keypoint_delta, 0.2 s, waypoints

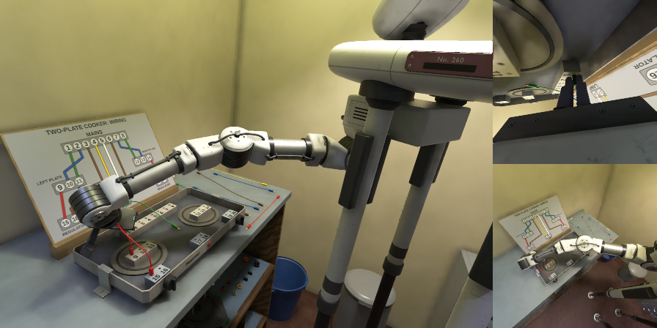R -304 470 676, -3 71 70, -100 -1 -4, 7. Base. Camera 539, 3 35 94, 100 -9 0

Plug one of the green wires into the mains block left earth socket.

R501499500509500500491500500 B499500500
